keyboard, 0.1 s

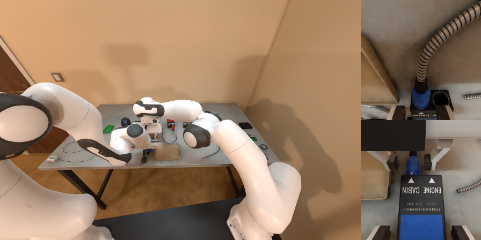R -231 639 621, 2 85 -53, -100 0 -4, 75. L -213 637 529, -2 91 40, -100 0 -4, 37. Camera 1528, 0 61 79, 100 0 0

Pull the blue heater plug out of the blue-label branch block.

R> f6 L> f6 w1
